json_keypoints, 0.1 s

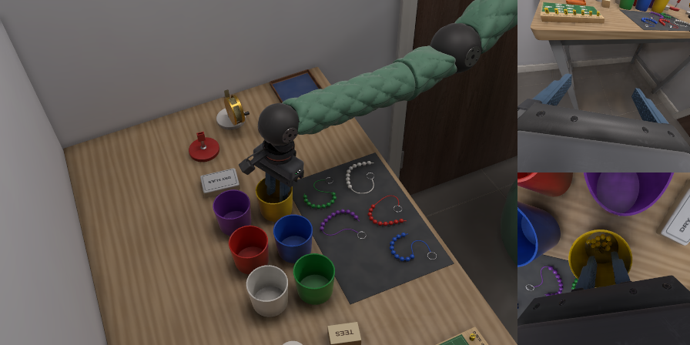R 1101 -70 849, 11 2 -99, 40 -92 3, 28. L 624 508 803, 82 -39 -41, -45 -89 -7, 110. Camera 1430 802 1972, -21 -63 -75, -90 42 -10
{"right": {"points": [1087.1, -72.9, 968.5, 1091.0, -48.6, 848.7, 1110.1, -92.1, 849.9]}, "left": {"points": [524.9, 554.5, 852.3, 594.5, 450.4, 797.9, 653.3, 566.0, 807.4]}}

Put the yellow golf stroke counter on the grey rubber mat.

{"right": {"points": [1088.9, -71.7, 948.7, 1093.3, -47.2, 828.9, 1112.4, -90.8, 830.1]}, "left": {"points": [524.9, 554.5, 852.0, 594.5, 450.5, 797.6, 653.3, 566.0, 807.3]}}
